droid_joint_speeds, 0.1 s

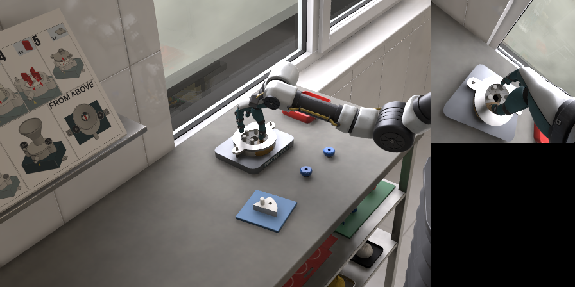R joints 32 16 73 2 -71 22, 590 -399 71, -1 2 -100, 89 -45 -2, 60, tips 18 12 126, 20 83 129, 4 93 126, -13 110 118, -28 99 105. Torso joints 448. Base. Camera 272 897 972, 26 -78 -57, -96 -26 -8

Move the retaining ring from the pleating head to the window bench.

[0.00, 0.01, -0.02, 0.02, 0.01, 0.00, 0.71, 0.000, 0.000, 0.000, 0.000, 0.000, 0.000, 0.000, 0.000, 0.000, 0.000, 0.000, 0.000, 0.000, 0.000, 0.000, 0.000, 0.000, 0.000, 0.00]
